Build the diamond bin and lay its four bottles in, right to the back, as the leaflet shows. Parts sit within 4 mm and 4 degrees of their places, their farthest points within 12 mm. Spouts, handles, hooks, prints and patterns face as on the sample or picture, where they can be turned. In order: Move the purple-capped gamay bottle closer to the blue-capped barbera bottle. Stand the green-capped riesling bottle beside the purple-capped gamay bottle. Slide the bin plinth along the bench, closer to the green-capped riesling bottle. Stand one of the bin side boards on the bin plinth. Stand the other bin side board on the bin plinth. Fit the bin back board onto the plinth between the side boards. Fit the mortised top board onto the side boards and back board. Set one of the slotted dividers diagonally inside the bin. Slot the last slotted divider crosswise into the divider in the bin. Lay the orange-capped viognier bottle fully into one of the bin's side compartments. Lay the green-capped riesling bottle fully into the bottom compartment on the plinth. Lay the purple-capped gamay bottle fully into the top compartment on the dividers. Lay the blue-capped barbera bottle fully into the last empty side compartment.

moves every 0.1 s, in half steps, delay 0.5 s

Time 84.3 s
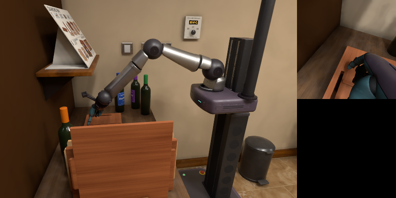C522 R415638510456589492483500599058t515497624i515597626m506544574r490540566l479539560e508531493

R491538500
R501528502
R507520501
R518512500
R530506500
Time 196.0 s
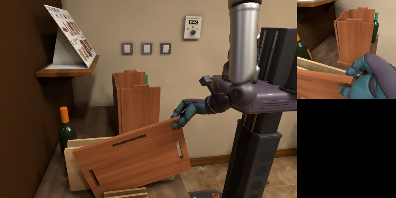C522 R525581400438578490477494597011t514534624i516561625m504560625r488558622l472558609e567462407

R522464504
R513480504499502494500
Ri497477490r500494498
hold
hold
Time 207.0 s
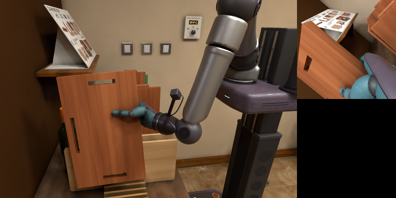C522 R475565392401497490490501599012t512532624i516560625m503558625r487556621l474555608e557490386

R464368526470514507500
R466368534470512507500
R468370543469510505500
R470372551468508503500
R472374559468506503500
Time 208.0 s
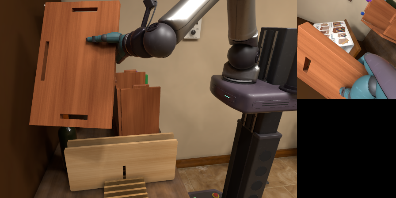C522 R459512402401493514510541591012t512533624i516560625m503559625r487557622l473555608e564460412

R484410608468490508500
R486420613468488508500
R488440616471486508500t512544475l499500500
R490460616473484509500
R494484607478484509500
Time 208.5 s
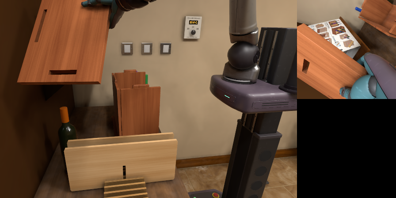C522 R453487421401496516510562578012t512533624i516559625m504559625r487558622l472556609e573449431

R499502598481484507500
R505524597480484506500
R511546600479484507500
R518570601478484505500
R526588594477484503500
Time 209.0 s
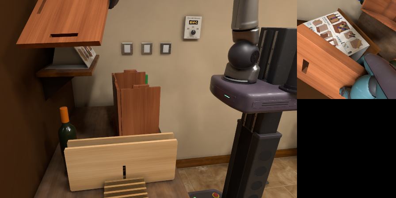C522 R450477441401494508501575566012t512533624i516559625m504559625r487558622l471557609e582445442

R535600581476484501500
R541604571475486499500t513544475i503478490l499498500
R550608557472488499500
R559610548470490498500i500479491r500493497
R568612535468492499500t510544475i494485494l500498499
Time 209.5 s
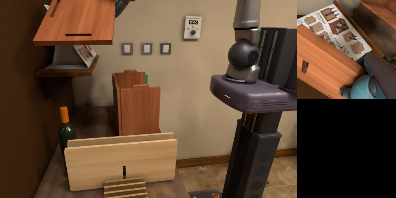C522 R451485462400492498492583556012t512533624i516559625m504559625r487558622l471557609e589443448

R574610525466492500500i495484493r501491496l501497499
R578608520466494500500t510542476i500479490r501492497l502497499
R580606519465494498500
R578604516465494498500t509542476i499480491l502495498
R571596515465494498500i502478490
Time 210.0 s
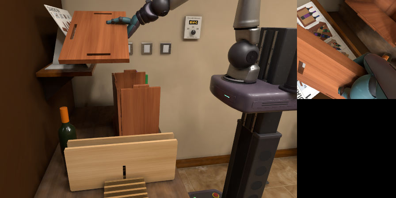C522 R460508475401493490489591540012t515533624i521559625m504560625r486560622l470558610e589443449

R557578511470496500500
R543556509477496499500t508542476i498480491l502495499
R527530504
hold
hold
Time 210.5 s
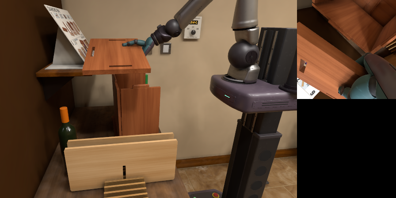C522 R477533479401492487490598516012t516533624i522560625m504560625r486560622l472558609e582444449

hold
Rt507542477i501479491l503496498
R502496499494500501500
hold
hold
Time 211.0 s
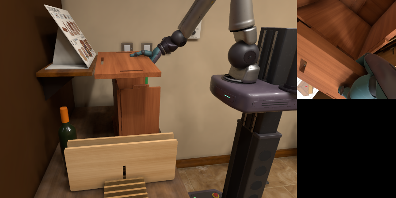C522 R483541481401492486491599508012t516533624i519560625m504560625r486560622l471558610e576446450

hold
B498496500
Rt507541477i500480491r502491496 B493486500
R502496504495500503500 B486471500
B480458500
R505496513t506541477i499481492 B477451500
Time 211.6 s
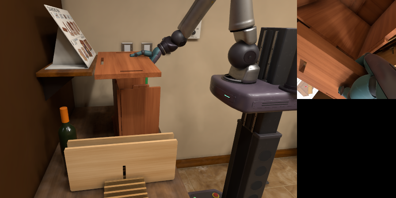C522 R483541480401493486492599507012t516533624i520560625m504560625r486560622l472558609e576446450

B477451500
B481459500
Ri497482493 B487473500
B495489500
hold
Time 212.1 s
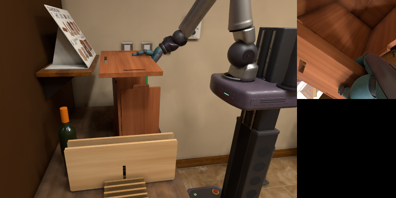C522 R486541491401492486491599507012t516533624i522560625m504560625r486560622l473558609e579446461

hold
hold
hold
hold
Rt505541478i496481492l503495498
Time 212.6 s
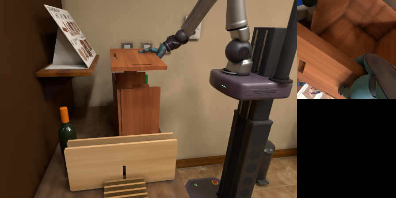C522 R492541512401492486491599506012t516533624i524560625m504560625r486560622l473559609e585446480

hold
hold
R499504516
R496514536
R492528563i498480491r502490496l502496499
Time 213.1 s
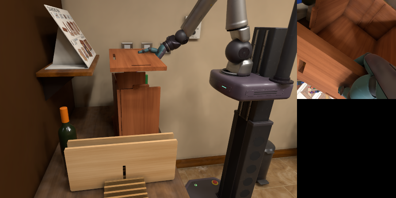C522 R491541510401492486491599506012t516533624i524560625m504560625r486560622l473559609e584446480

R487540583
R485550593497500499500
R488556594
R492564572
R495566547
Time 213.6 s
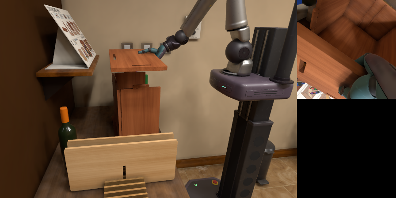C522 R491542512401492486491599506012t515533624i522560625m504560625r486560622l473559609e582446480

R499562521
R501550506
R503530501
Ri502479491l501496498
hold
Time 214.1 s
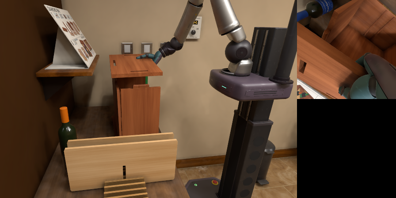C522 R488553530401493486492599507012t515533624i518560625m504560625r486560622l473559609e562456488

Ri500480492
Ri496483493l500496499
hold
Rt505540479i499481492m500485493
hold
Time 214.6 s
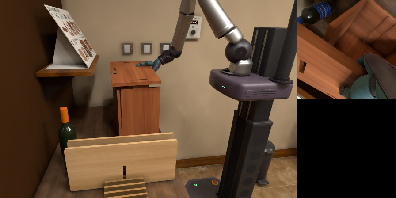C522 R487564533401493486492599507012t515533624i520560625m504560625r487560622l473559609e553463493

R503496496
hold
R502496495
hold
hold
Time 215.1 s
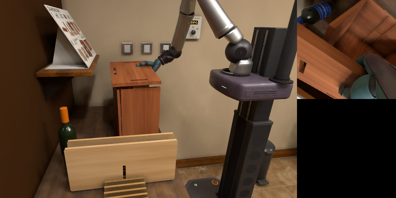C522 R487564533401493486492599507012t515533624i521560625m504560625r487560622l472559609e553463493

Rm502485493r502489495l502495499
hold
R503500501492498502500
R502506499488496502500
R502512499483494502500
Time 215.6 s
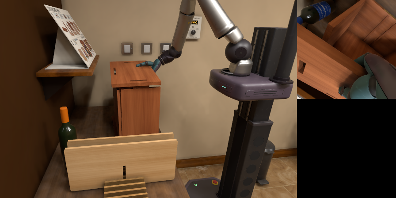C522 R487564532401493486492599507012t515533624i524560625m502560625r487560622l473559609e553463492

R504514498482492500500
R504512498484494499500
hold
hold
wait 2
R502498499
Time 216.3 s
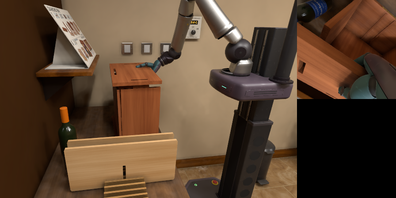C522 R487566532402493483492600501012t515533624i524560625m503560625r487560622l473559609e551465495

R502504499
R502508499497498504500
R502510499
R502510499
R502510499
R502510499
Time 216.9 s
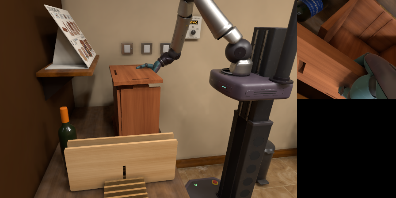C522 R487567532402493482493600498012t515533624i524560625m503560625r487560622l474559609e550466496

R502512499
R502512499
R502514499
R502516499t506542478i496482492r501491496l501495498
R502516499
